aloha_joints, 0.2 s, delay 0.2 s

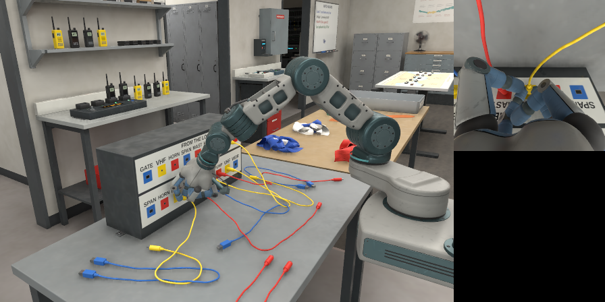R joints 30 -73 43 89 23 21 -16, 682 193 78, 53 0 -85, 60 71 38, 23, tips 0 -25 127, -23 0 98, 0 17 155, -18 0 156. Torso joints 584. Base. Camera -8 963 571, 54 -78 -31, -83 -56 -2
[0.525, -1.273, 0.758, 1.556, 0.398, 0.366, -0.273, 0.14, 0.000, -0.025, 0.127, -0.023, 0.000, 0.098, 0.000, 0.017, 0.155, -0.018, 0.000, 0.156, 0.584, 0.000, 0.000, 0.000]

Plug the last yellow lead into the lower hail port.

[0.520, -1.254, 0.769, 1.537, 0.395, 0.366, -0.281, 0.05, 0.000, -0.025, 0.127, -0.023, 0.000, 0.098, 0.000, -0.002, 0.145, 0.002, 0.000, 0.145, 0.584, 0.000, 0.000, -0.001]
